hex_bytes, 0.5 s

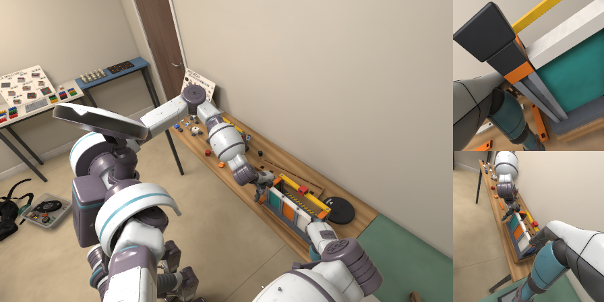R 183 722 295, 0 100 0, 13 0 99, 119, tips 21 -14 152, 30 130 154, 6 130 154. L 95 1002 740, -1 100 2, -75 1 -67, 78, tips 22 9 153, 22 -125 154, 8 -54 93. Camera 1065, -7 68 73, 99 11 0

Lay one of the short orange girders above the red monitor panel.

8008008008008008000008008008008008008008008008008068038B880080080057D800800800800800800800800800
